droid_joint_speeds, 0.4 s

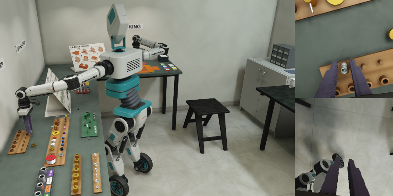R joints 87 109 -71 117 -77 107 -125, 242 -498 182, -6 6 -100, -70 -71 0, 19. L joints 84 101 -96 68 -84 79 4, 243 730 42, 0 0 -100, -62 78 0, 28. Torso joints 328. Base. Camera -1164 1577 899, 48 -78 -39, -85 -53 1

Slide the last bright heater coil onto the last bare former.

[0.00, 0.00, 0.00, 0.00, 0.00, 0.00, 0.00, 0.85, 0.00, 0.00, 0.00, 0.00, 0.00, 0.00, 0.00, 0.91, 0.000, 0.000, 0.000, 0.000]
